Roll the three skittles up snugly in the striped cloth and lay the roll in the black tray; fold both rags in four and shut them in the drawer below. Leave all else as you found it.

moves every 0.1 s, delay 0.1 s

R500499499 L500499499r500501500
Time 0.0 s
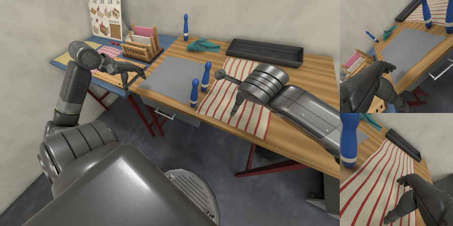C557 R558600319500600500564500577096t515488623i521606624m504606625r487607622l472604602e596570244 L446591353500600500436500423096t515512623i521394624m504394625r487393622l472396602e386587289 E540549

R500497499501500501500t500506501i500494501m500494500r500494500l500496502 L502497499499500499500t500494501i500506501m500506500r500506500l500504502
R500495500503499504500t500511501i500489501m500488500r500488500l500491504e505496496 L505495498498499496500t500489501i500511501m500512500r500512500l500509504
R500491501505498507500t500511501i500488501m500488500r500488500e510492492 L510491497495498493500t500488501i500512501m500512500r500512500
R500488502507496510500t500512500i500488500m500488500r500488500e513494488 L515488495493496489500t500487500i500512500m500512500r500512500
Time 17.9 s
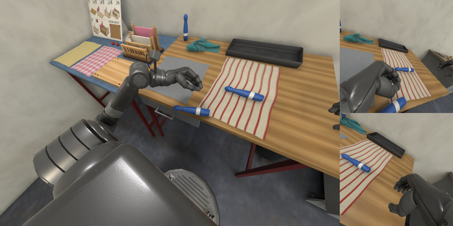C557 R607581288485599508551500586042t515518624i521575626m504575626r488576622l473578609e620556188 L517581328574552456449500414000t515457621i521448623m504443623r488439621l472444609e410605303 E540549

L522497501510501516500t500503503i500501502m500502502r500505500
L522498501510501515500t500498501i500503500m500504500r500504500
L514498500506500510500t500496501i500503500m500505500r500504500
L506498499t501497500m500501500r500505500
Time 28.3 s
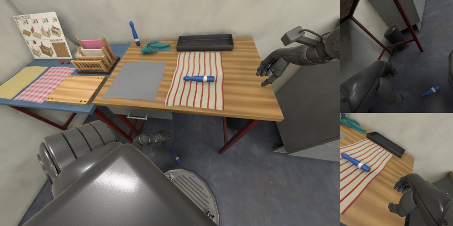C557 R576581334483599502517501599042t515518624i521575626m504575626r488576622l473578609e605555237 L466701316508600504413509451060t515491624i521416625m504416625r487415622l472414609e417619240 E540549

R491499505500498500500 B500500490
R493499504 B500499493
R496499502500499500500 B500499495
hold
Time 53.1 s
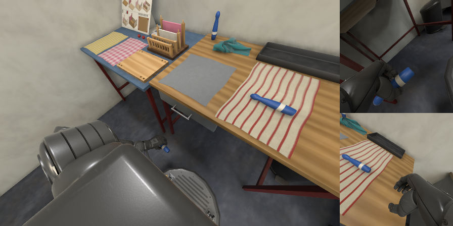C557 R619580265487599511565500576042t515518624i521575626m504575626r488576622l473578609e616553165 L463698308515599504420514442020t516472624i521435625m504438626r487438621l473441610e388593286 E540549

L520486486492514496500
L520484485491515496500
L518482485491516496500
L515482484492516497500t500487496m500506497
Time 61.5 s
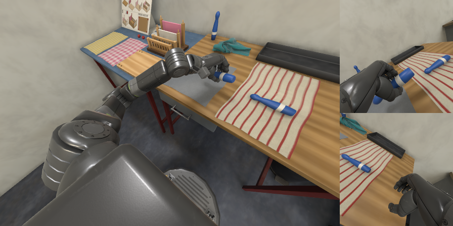C557 R618581265487599511565500576042t515518624i521575626m504575626r488576622l473578609e616553164 L545585345551586504428544446020t515472624i521436625m503438625r487438621l473441610e430590328 E540549

L545501470496498510500
L541502469496498511500
L539504467497499513500
L538506466497499514500
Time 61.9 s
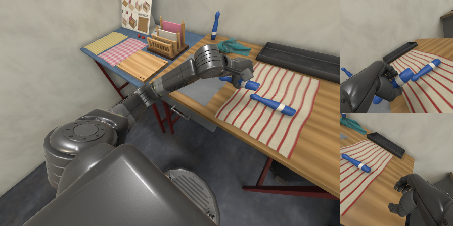C557 R618581265487599511565500576042t515518624i521575626m504575626r488576622l473578609e615553164 L562587333538593500424531442020t515472624i521436625m503438625r487438621l473441610e456592331 E540549

L538509465497498514500
L538512464497498514500e560487488
L537514464498498514500e556486484
L532513467498498513500e549487482
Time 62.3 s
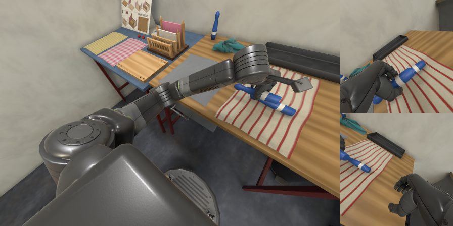C557 R618581265487599511565500576042t515518624i521575626m504575626r488576622l473578609e615553164 L576591319519598497421514440020t515472624i521436625m503438625r487438621l473441610e480588328 E540549

L527512471498499511500e540484485
L519509478498499508500e527484491
L512505486499499505500e517486496
L505501493
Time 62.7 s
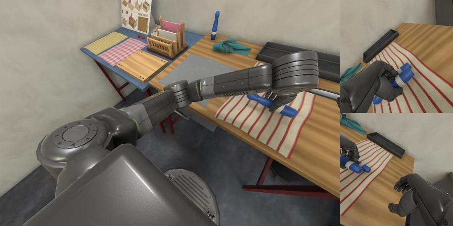C557 R618581265487599511565500576042t515518624i521575626m504575626r488576622l473578609e615553164 L586596309505600495421501438020t515472624i521436625m503438625r487438621l473441610e496582323 E540549

hold
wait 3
L498499500
L497498500
hold
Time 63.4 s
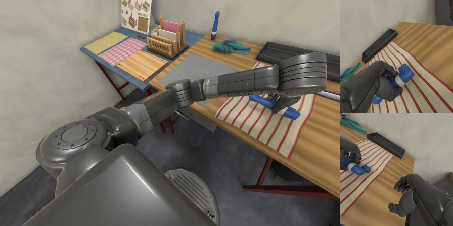C557 R618580265487599511565500576042t515518624i521575626m504575626r488576622l473578609e615553164 L587596308504600495422500438020t515472624i521436625m503438625r487438621l473441610e498581322 E540549

hold
hold
L499501500
L499503500
L499507499501500501500
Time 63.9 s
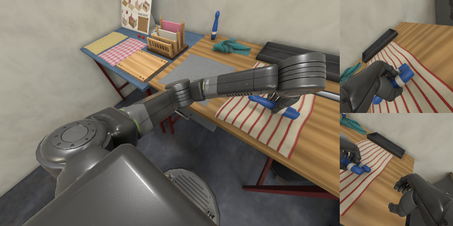C557 R618580265487599511565500576042t515518624i521575626m504575626r488576622l473578609e615553164 L586596308505600495422500438020t515472624i521436625m503438625r487438621l473441610e497581322 E540549

L498508499
L498510498501500501500
L498511498501500501500
L498511498
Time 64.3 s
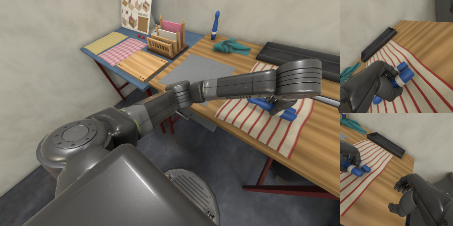C557 R618580265487599511565500576042t515518624i521575626m504575626r488576622l473578609e615553164 L586599308503600496422500438020t515472624i521436625m503438625r487438621l473441610e497582322 E540549

L499509499501500501500
L499506499
L499503499
hold
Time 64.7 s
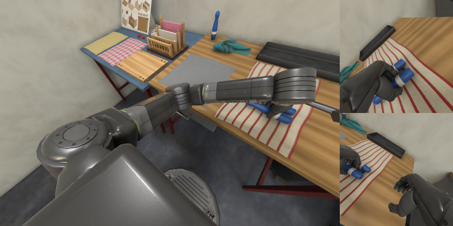C557 R618580265487599511565500576042t515518624i521575626m504575626r488576622l473578609e615553164 L586603307502600497422500438020t515472624i521436625m503438625r487438621l473441610e497584321 E540549

hold
hold
Lt500493499i500504499m501503499
Lt499500500i500501500m500501500
L499499500t500501500i500499500m500499500r500499500l500499500
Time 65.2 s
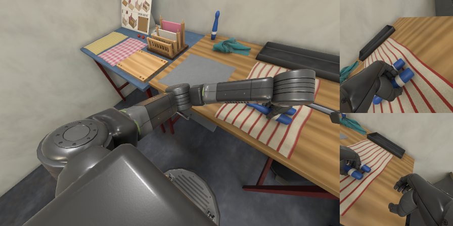C557 R618580265487599511565500576042t515518624i521575626m504575626r488576622l473578609e615553164 L586604307502600497422500438020t515472624i521435625m503438626r487438621l473441610e497584321 E540549

Lt500501500i500498500m500498500r500498500l500498500
Lt500501500i500497500m500497500r500497500l500497500
Lt500502500i500497500m500497500r500496500l500496500
Lt500508500i500492500m500488499r500490500l500489500
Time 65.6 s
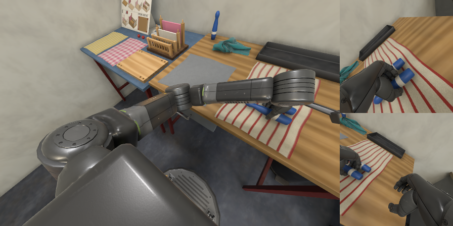C557 R618580265487599511565500576042t515518624i521575626m504575626r488576622l473578609e615553164 L586604307502600497422500438025t515475624i521433625m504436626r487437621l473439610e497584321 E540549

Lt500507500i500494500r500490500l500489500
Lt500504500m500493500l500490500
Li500499500l500493499
Lm501500500
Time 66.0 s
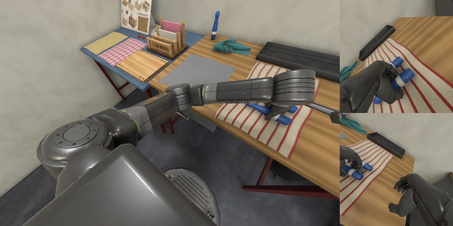C557 R618580265487599511565500576042t515518624i521575626m504575626r488576622l473578609e615553164 L586604307502600497422500438040t515481624i521426625m503426625r487426621l473427610e497584321 E540549

Ll500498500
hold
hold
L498496500
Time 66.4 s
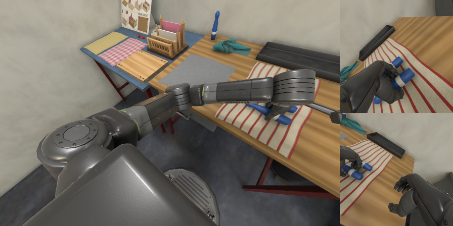C557 R618580265487599511565500576042t515518624i521575626m504575626r488576622l473578609e615553164 L586604307502600497422500438040t515481624i521426625m504426625r487425621l473423609e497584321 E540549

L498492500
L499487501
L499483500
L499482500
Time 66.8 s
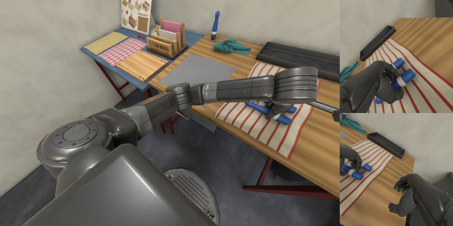C557 R618580265487599511565500576042t515518624i521575626m504575626r488576622l473578609e615553164 L586602307502600497422500438040t515481624i521426625m504426625r487425621l473423609e497583321 E540549

L498483500
L498487501
L498491500
hold
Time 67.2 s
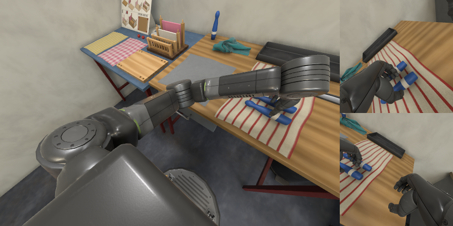C557 R618580265487599511565500576042t515518624i521575626m504575626r488576622l473578609e615553164 L586596307502600497422500438040t515481624i521426625m504426625r487425621l473423609e498580321 E540549

hold
L499499500
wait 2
L499499501t500505500i500494500m500494500r500494500l500494500
L499499502t500511500i500488500m500489500r500488500l500489500
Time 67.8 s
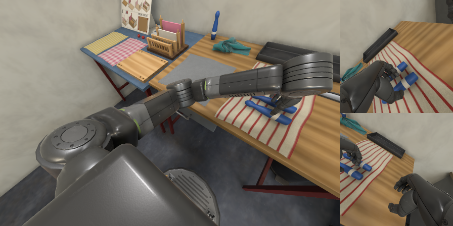C557 R618580265487599511565500576042t515518624i521575626m504575626r488576622l473578609e615553164 L586595307502600497422500438040t515481624i521426625m504426625r487425621l473423609e499580321 E540549

L499499503500499499500t500516500i500484500m500484500r500485501l500486499
L500498503500498499500t500518500i500483500m500483500r500483500l500487497
L500499504500497499500t501516500i500483500m500483500r501486500l500488495
L500499504500497500500t501515499i500488499m500485500r501488500l499487494
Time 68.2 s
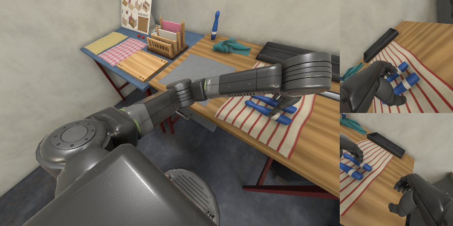C557 R618580265487599511565500576042t515518624i521575626m504575626r488576622l473578609e615553164 L586595308503600497423500437079t515500624i521406626m504406625r487406622l473407608e499580321 E540549

L500499505500497500500i500493499
L500498505499498500500t500505499i500497499m500495500r500494500
L500498505499498499500r500495500l500498499
L500499504500498499500i500497499
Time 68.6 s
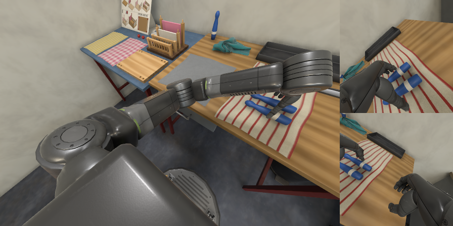C557 R618580265487599511565500576042t515518624i521575626m504575626r488576622l473578609e615553164 L587595310503600496425499434096t515512623i521396625m504394625r488395622l472396603e499580321 E540549

L500499504500497499500
L500499504500497500500
L500499504499497500500
L500499504
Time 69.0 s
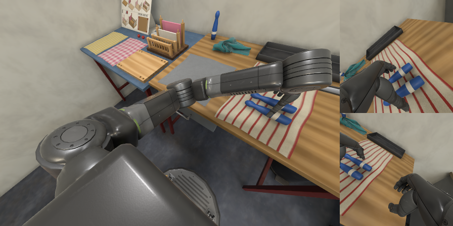C557 R618580265487599511565500576042t515518624i521575626m504575626r488576622l473578609e615553164 L587595312504600496427500431096t515512623i521394624m504394625r488393622l472396602e499580321 E540549

L500499504499498499500
L500498504500498499500
L499499504500497499500
L499499504
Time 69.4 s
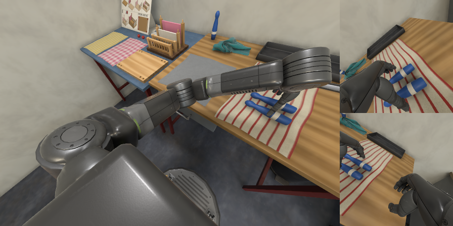C557 R618580265487599511565500576042t515518624i521575626m504575626r488576622l473578609e615553164 L588595313504600495429500429096t515512623i521394624m504394625r488393622l472396602e499580321 E540549

L499499503
L500499502500499500500
L499500501
L499503500
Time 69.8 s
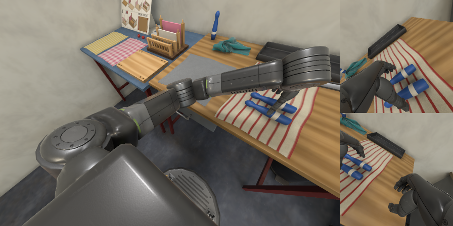C557 R618580265487599511565500576042t515518624i521575626m504575626r488576622l473578609e615553164 L588595314505600495431500428096t515512623i521394624m504394625r488393622l472396602e499579321 E540549

L499506500
L499508499e497502501
L498510500
L498510500
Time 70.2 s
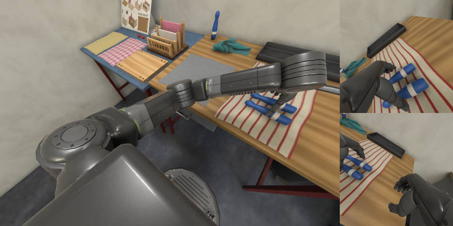C557 R618580265487599511565500576042t515518624i521575626m504575626r488576622l473578609e615553164 L588598314504600495431500428096t515512623i521394624m504394625r488393622l472396602e499580321 E540549

L499510500
L499508500
L499506500
L498504500
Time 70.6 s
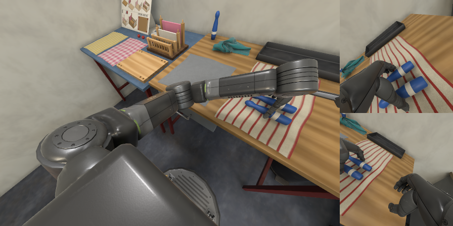C557 R618580265487599511565500576042t515518624i521575626m504575626r488576622l473578609e615553164 L588602315505600495431500428096t515512623i521394624m504394625r488393622l472396602e498582321 E540549

hold
hold
hold
Lt500498501i500503501m500503500r500503500l500502501
L500499500t500492501i500508501m500508500r500509500l500506503
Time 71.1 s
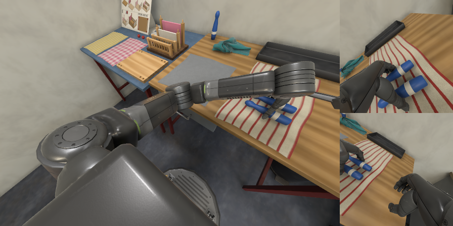C557 R618580265487599511565500576042t515518624i521575626m504575626r488576622l473578609e615553164 L588603315505600495431500428096t515512623i521394624m504394625r488393622l472396602e497583321 E540549

L500499501t500488501i500511501m500512500r500512500l500508504
L500498501t500487501i500513500m500512500r500511500
L500498501i500512500m500512500r500511500l500505502
Lt500506500i500507500m500512500r500511500l501507503
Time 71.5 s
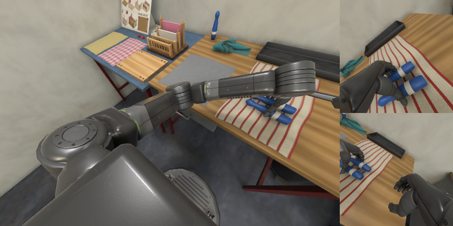C557 R618580265487599511565500576042t515518624i521575626m504575626r488576622l473578609e615553164 L588603315505600495431500428078t515500624i521408625m504407625r488406622l472404606e497583321 E540549

Lt500506499i500499500m500498500r500504500
L499499501t500504500i500498501m500495500
Lt500494500i500503500m500499500r500501500l500505501
L500499501r500504500l500505500
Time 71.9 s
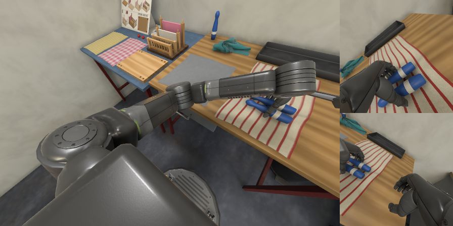C557 R618580265487599511565500576042t515518624i521575626m504575626r488576622l473578609e615553164 L589603315505600495431500428079t515503625i521410626m504409625r488413622l473410609e497583321 E540549

L500499501
L500499501t500498500
Lt500497500i500503500m500502500r499502500l500501500
L499499501r499501500l499500500
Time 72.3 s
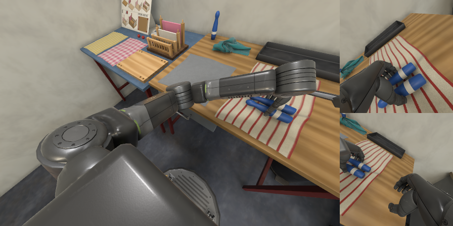C557 R618580265487599511565500576042t515518624i521575626m504575626r488576622l473578609e615553164 L589603316505600495431500428069t515498625i521414625m504413625r488417622l473415609e498582321 E540549

L500499501m500502500r500502500l500502500
Lt500498500i500503500m500502500r500503500l500503500
Lt500498500m500502500
L499498500t500498500m500502500l500502500
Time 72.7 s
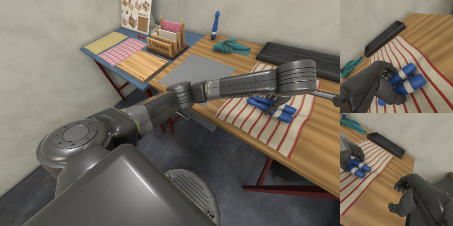C557 R618580265487599511565500576042t515518624i521575626m504575626r488576622l473578609e615553164 L589603316505600495431500428064t515495625i521417625m504415626r487419622l473418609e498582321 E540549

Lt500497500i500502500m500502500r500502500
Li500503500m500502500l500502500
Lt500497500m500502500r500502500
Li500503500m500502500r500502500l500502500
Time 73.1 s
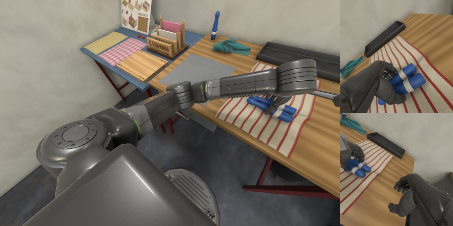C557 R618580265487599511565500576042t515518624i521575626m504575626r488576622l473578609e615553164 L590603316505600495431500428060t515493625i521419625m504417626r487422622l473420609e498582321 E540549

Lt500497500i500503500m500502500r500503500l500502500
Lm500502500l500502500
Lt500497500i500503500m500502500l500502500
Lt500496499m500503499r500502499l500503500
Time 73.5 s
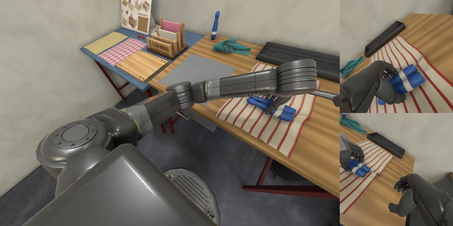C557 R618580265487599511565500576042t515518624i521575626m504575626r488576622l473578609e615553164 L590603316505600495431500428056t515491625i521421625m504420626r487424622l473422609e498582321 E540549

Lt500498499i500496500m500498500r500493499l500493500
Lt500498499i500495500r500492500
Li500495499
Li500499500
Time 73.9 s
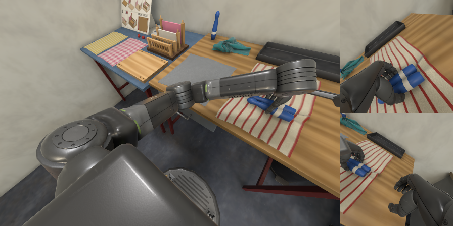C557 R618580265487599511565500576042t515518624i521575626m504575626r488576622l473578609e615553164 L589603316505600495431500428056t515489624i521418626m504419626r487418622l472416609e498582321 E540549

hold
hold
hold
Lt500501501i500499500m500498500r500498500l500498500
Lt500508501i500493500m500492500r500493500l501496500
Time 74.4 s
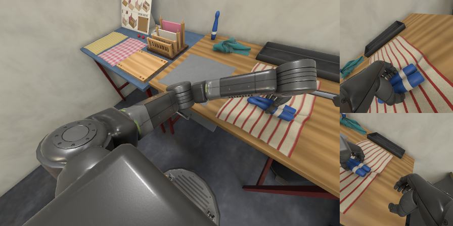C557 R618580265487599511565500576042t515518624i521575626m504575626r488576622l473578609e615553164 L589603316505600495431500428056t515489624i521417626m504418626r487417622l472415609e498582321 E540549

Lt500512500i500490500m500489500r500489500l501493499
Lt500509500
Ll500497499
Lt500501500l499497499
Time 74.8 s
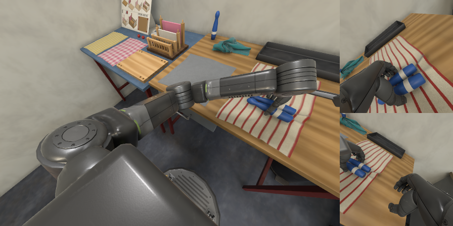C557 R618580265487599511565500576042t515518624i521575626m504575626r488576622l473578609e615553164 L589603316505600495431500428076t515499625i521408626m504408626r487407622l473408608e498582321 E540549

Ll499497499
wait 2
R498496500 L498497500
R498490499e499497500 L498490500500500499500e501499492
R498481499501500499500e497492501 L498480500e501494485
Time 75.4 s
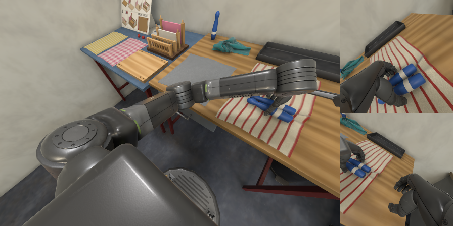C557 R618580265487599511565500576042t515518624i521575626m504575626r488576622l473578609e615553164 L589603316505600495431500428078t515500625i521407626m504407626r487406622l472405607e498582321 E540549

R498473499e496486501 L499472499e501487480
R498469499e496482503 L499468499e502482480
R498470500e496481503 L499471499501500500500e502480482
R499473500e496480502 L499473500e501479484
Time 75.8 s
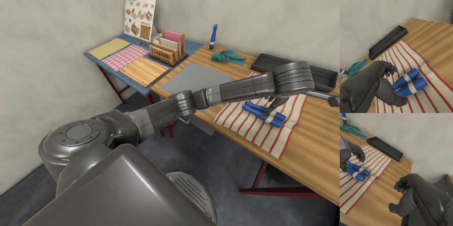C555 R621579268488599512566499575042t515518624i521575626m504575626r488576622l473578609e617558169 L593602320506600495430500428078t515500625i521407626m504407626r487406622l472405607e502588319 E540549

R499477501e496480501 L499477500e499479486
R499476500e496480501 L499477500e500479486
R499477500e496480501 L499478500e500480486
R499477500e496480501 L498478500e500480486
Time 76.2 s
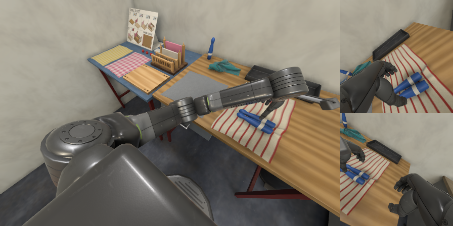C553 R625581272488599512566499575042t515518624i521575626m504575626r488576622l473578609e619561173 L597603324505600496430501428078t515500625i521407626m504407626r487406622l472405607e506590318 E540549

R499478501e496480501 L499478500499500500500e501480485
R499482501499500500500e496481501 L499483500e501483484
R499489501e497486500 L499489501e501489484
Re498494500 L499497500e501497488
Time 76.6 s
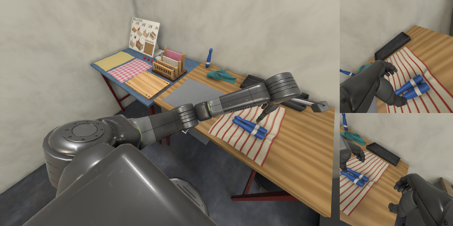C552 R628584275488599511566500575042t515518624i521575626m504575626r488576622l473578609e620564177 L600606327505600495430500429078t515500625i521407626m504407626r487406622l472405607e509593315 E540549

hold
hold
hold
hold
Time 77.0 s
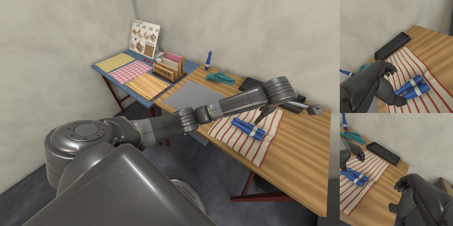C552 R629585276488599511566500575042t515518624i521575626m504575626r488576622l473578609e620564178 L600608328505600495430500429078t515500625i521407626m504407626r487406622l472405607e509594313 E540549

hold
B505500500
B515499499
R500499501500500501500 B527498499
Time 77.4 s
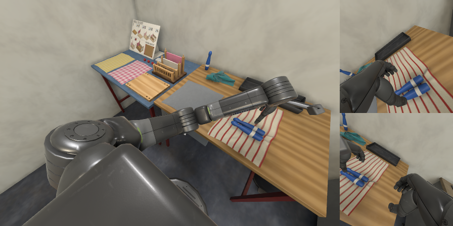C552 R629585276488599511566499575042t515518624i521575626m504575626r488576622l473578609e620564178 L601607328505600495430500429078t515500625i521407626m504407626r487406622l472405607e509594313 E540549

B538497498
R503502504 B548496498
B555496498
B557496498
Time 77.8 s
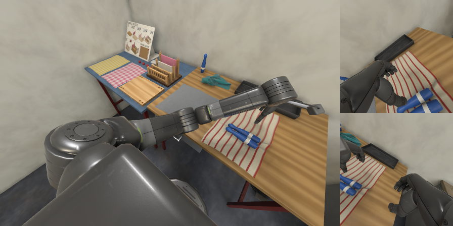C552 R629585276487599511566500575042t515518624i521575626m504575626r488576622l473578609e619564176 L601608328505600495430500429078t515500625i521407626m504407626r487406622l472405607e508594311 E540549

B558495497
B557495497
B553496498
B547497498
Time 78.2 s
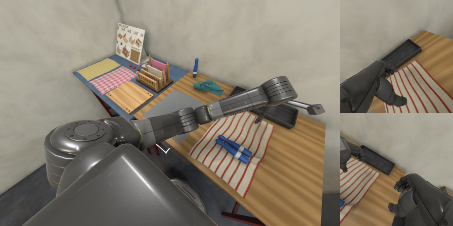C552 R628585276487599511566500575042t515518624i521575626m504575626r488576622l473578609e618564175 L600608327505600495430500429078t515500625i521407626m504407626r487406622l472405607e507594311 E540549

B538497498
B527497499
B516498500
hold
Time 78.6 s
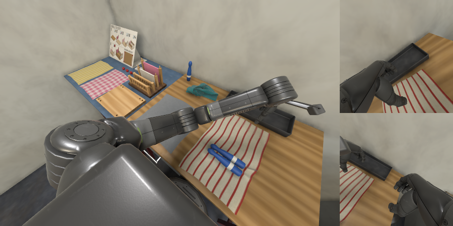C552 R628585275487599511566501575042t515518624i521575626m504575626r488576622l473578609e618564175 L600608327505600495430500429078t515500625i521407626m504407626r487406622l472405607e507594311 E540549

hold
hold
hold
hold
